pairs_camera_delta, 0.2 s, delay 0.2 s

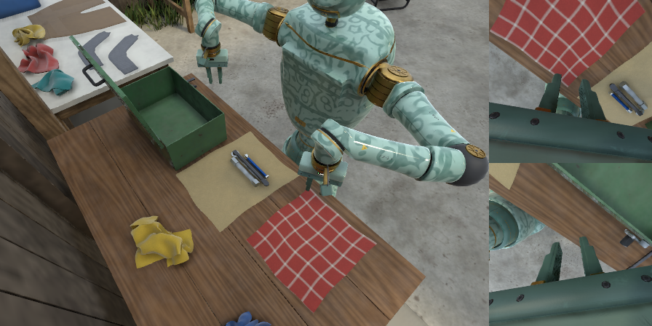R -115 -331 1089, 3 60 80, -100 -2 5, 28. L 200 71 767, 4 59 81, -93 -28 24, 28. Base. Camera 863, -2 -59 -81

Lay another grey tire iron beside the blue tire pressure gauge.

R: position x=-56 y=-57 z=+44 rotation rx=+0.8 ry=+8.5 rz=+12.1 | L: position x=+0 y=+0 z=+0 | base forward=+0 left=+0 turn_left=+0.0
